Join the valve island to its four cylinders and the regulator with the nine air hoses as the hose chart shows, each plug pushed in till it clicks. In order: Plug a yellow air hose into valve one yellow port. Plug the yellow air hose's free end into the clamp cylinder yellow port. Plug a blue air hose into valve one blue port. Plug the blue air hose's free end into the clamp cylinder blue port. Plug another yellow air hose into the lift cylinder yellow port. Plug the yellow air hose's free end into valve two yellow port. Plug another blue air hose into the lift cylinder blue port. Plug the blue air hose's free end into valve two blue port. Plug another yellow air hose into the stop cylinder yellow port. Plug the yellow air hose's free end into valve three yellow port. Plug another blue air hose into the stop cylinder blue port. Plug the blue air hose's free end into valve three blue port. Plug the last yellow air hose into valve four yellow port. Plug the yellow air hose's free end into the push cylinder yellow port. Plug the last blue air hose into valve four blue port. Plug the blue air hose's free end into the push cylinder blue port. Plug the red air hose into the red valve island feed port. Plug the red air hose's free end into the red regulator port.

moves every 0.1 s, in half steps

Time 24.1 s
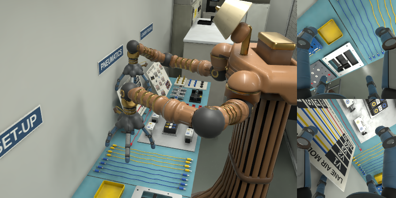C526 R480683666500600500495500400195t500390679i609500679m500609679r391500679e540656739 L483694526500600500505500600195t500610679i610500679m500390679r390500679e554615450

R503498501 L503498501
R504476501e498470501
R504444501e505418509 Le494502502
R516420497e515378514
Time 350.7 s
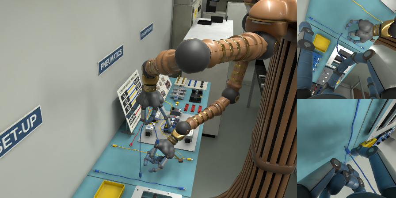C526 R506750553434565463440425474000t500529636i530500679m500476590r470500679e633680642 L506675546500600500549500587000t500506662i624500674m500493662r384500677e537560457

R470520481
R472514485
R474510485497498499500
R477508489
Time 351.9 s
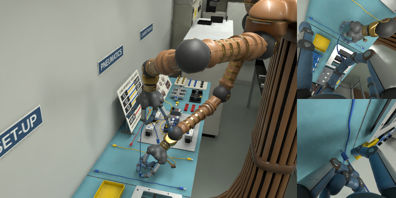C526 R497755548435565461439424476000t500529636i530500679m500476590r470500679e619676639 L506674546500600500549500587000t500506662i624500674m500493662r384500677e537560457

hold
hold
hold
hold
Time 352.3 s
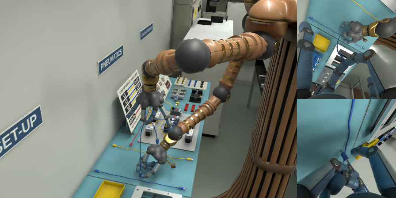C526 R497755548435565461439424476000t500529636i530500679m500476590r470500679e619676639 L506674546500600500549500587000t500506662i624500674m500493662r384500677e537560457

hold
Ri492500500r508500500
hold
Ri492500500r508500500
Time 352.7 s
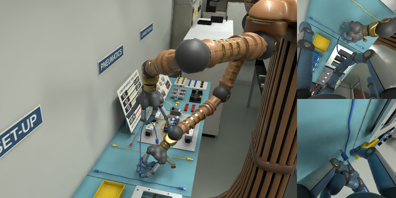C526 R497755548435565461439424476000t500529636i524500679m500476590r475500679e619676639 L506674546500600500549500587000t500506662i624500674m500493662r384500677e537560457

Ri492500500r508500500
Ri492500499r508500499
Ri490500498r509500499
Ri489500497r511500497
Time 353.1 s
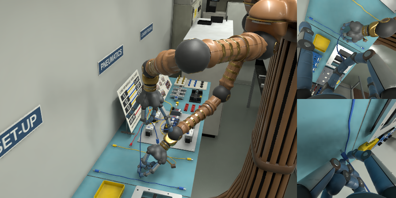C526 R497755548435565461439424476000t500529636i515500679m500476590r484500679e619676639 L506674546500600500549500587000t500506662i624500674m500493662r384500677e537560457

Ri488500496r511500496
Ri487500494r513499494
Ri486500493r514499493
hold
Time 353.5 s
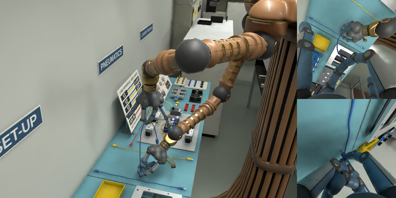C526 R497755548434565461439424476000t500529636i513500679m500476590r485500680e619676639 L506674546500600500549500587000t500506662i624500674m500493662r384500677e537560457

hold
hold
hold
hold
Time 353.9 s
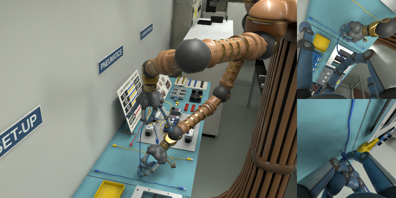C526 R497755548434565461439424476000t500529636i513500679m500476590r485500680e619676639 L506674546500600500549500587000t500506662i624500674m500493662r384500677e537560457

hold
hold
hold
Ri484500490r517500489
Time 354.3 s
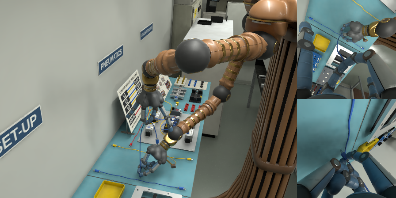C526 R497755548434565461439424476000t500529636i513500679m500476590r485500680e619676639 L506674546500600500549500587000t500506662i624500674m500493662r384500677e537560457

Ri483500489
Ri483500490r517500490
hold
Rr518499490
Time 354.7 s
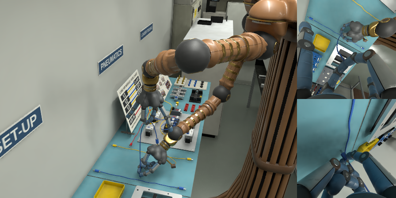C526 R497755548435565461439424476000t500529636i512500679m500476590r485501679e619676639 L506674546500600500549500587000t500506662i624500674m500493662r384500677e537560457

hold
hold
hold
hold
R501472502 L504480502
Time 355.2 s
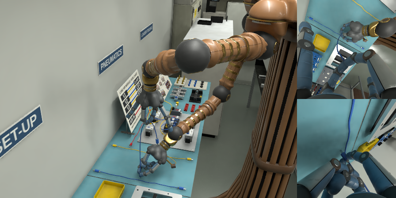C526 R497755548435565461439424476000t500529636i512500679m500476591r485500679e619676639 L506674546500600500549500587000t500506662i624500674m500493662r384500677e537560457

R502444503 L502460503502500499500
R505426511 L504440510508500497500
R507418519 L506426517514500496500
R504406526 L508412524520500495500
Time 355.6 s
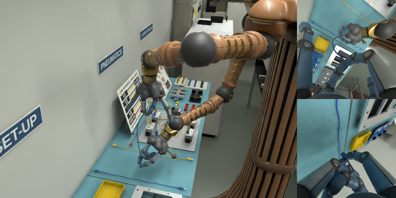C526 R497738551435565461439424476000t500529636i512500679m500476590r485500679e625678641 L506660549502600507549493587000t500506662i624500674m500493662r384500677e541554454

R506400529 L506404529525502494500
R506396532 L505400530526502493500
R504396533 L505400530526500493500
R503396536 L506398532526500493500
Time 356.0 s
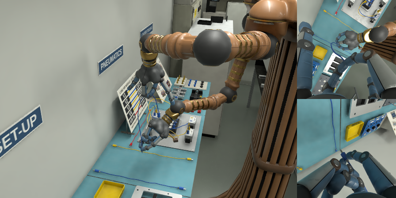C526 R498716557435565461439424476000t500529636i512500679m500476591r485500679e631680643 L507638555507596526549474583000t500506662i624500674m500493662r384500677e549550447

R505396539 L506400536526502493500
R506402548500498500500 L505406546528502492500
R509412563500496500500 L506416560526500493500
R510430581501494502500 L510434576525500494500
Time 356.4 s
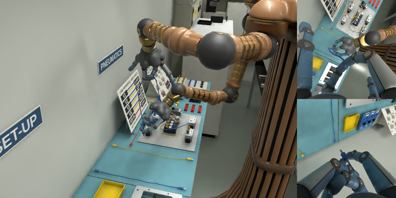C526 R500696569435565460440424475000t500529636i512500679m500476590r485500679e634680644 L508619566511589543548457576000t500506662i624500674m500493662r384500677e551552445

R514450595501492502500 L511452590522502493500
R513472605501492502500 L509472598518502496500
R514488609501490502500 L509488602514500496500
R515496611502490503500 L512496603512500497500
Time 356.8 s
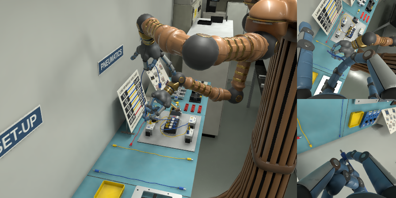C526 R503690591437564456443423470000t500529636i512500679m500476590r485500679e642681645 L510614588515583553547447570000t500506662i624500674m500493662r384500677e542556453

R515498611502490503500 L512498603511500498500
R516500610501488502500 L511498601512500500500
R516502610501488502500 L511498601513500499500
R516502613499490503500 L511500601512500497500
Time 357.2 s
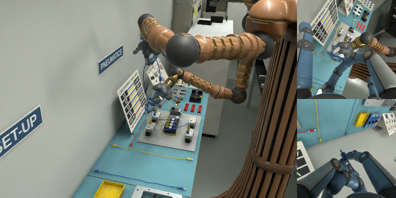C526 R506690614439563451448422465000t500529636i512500679m500476591r485500679e647682646 L512613610517578560546440566000t500506662i624500674m500493662r384500677e530558466

R516500613499490503500 L512502603511500498500
R516500613502488503500 L512500603512500500500
R515500611502488503500 L512500603512500500500e458516573
R515500611501488502500 L511500601512500500500e462512575
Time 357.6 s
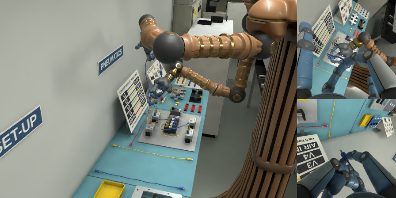C526 R510690638442561447453421460000t500529636i512500679m500476590r485500679e646681648 L514613632518573565546435561000t500506662i624500674m500493662r384500677e520561482

R516502613501490502500e467498530 L511502601511500498500
R514512609501490502500 L510512600509500499500
R512526599501490502500 L509526591
R505560565500492500500 L504560559490498504500
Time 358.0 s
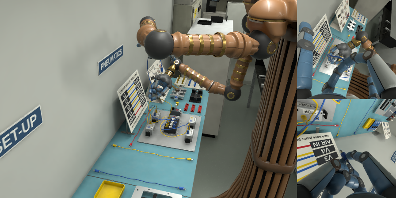C526 R512695660445561443458421456000t500529636i512500679m500476591r485500679e641681654 L515618652520571568545432558000t500506662i624500674m500493662r384500677e513563499

R496588528 L497588525476498508500
R494604501 L495600503471500511500
R494604490503500501500 L495602492470500509500
R493598485 L493596488470498509500
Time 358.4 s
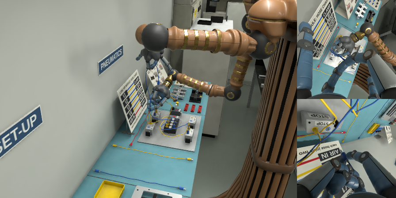C526 R510717660446561441459420455000t500529636i512500679m500476590r485500679e641681654 L514640653515585551549449571000t500507663i624500674m501493662r384500677e510560513

R494592487 L494588490473500510500
R495580492 L495576492475500509500
R495566492 L496564493478500507500
R496550493 L498548497483500506500
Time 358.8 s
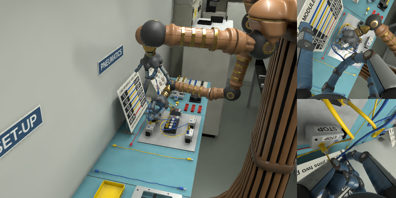C526 R509734659446561441459420455000t500529636i512500679m500476590r485500679e641681654 L512657651511593536551464578000t500507663i624500674m501493662r384500677e509560525

R499538494 L500536496487500506500
R501520494 L501518494
hold
hold
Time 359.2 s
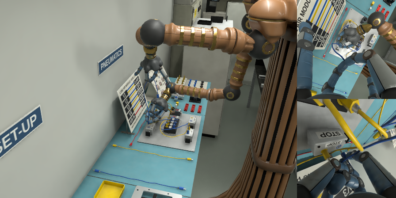C526 R508738658446561442459421455000t500529636i512500679m500476591r485500679e640681654 L511660651509594532552468579000t500507663i624500674m501493662r384500677e509560529

hold
hold
hold
L503500498
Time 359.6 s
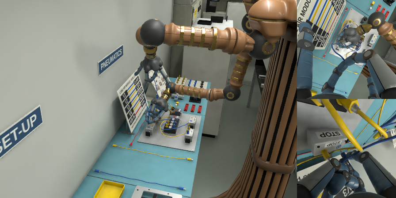C526 R508738658446561442458421455000t500529636i512500679m500476590r485500679e640681654 L511660650509594532552468579000t500507663i624500674m501493662r384500677e509560529

hold
hold
R501498497
hold
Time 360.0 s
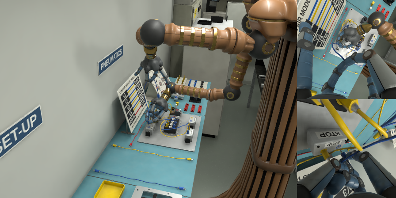C526 R508738658446561442458421455000t500529636i512500679m500476591r485500679e640681654 L511660650509594532552468579000t500507663i624500674m501493662r384500677e509560529

R502498499
hold
hold
hold
